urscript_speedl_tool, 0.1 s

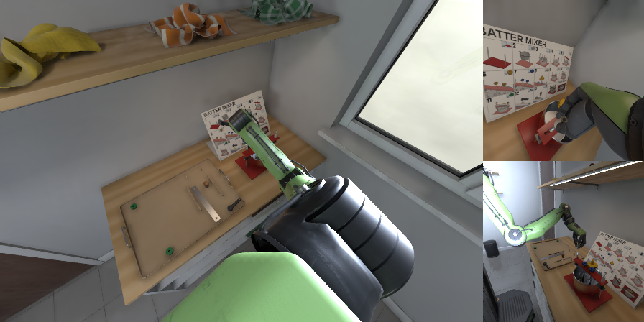R 24 558 552, -1 100 0, 41 1 91, 6, tips 14 36 124, 24 55 126, 6 57 125, -10 43 56. Base. Head -41 53. Camera 800, 0 80 61, 100 0 0

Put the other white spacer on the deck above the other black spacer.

speedl(in_tool([-0.005, 0.002, 0.024, 0.00, 0.00, 0.00]), a=5)
rq_move(255)
set_thumb([0.000, 0.000, 0.000])
set_index([0.000, 0.000, 0.000])
set_middle([0.000, 0.000, 0.000])
set_ring([0.000, 0.000, 0.000])
set_base([0.000, 0.000, 0.00])
set_head([0.00, 0.00])
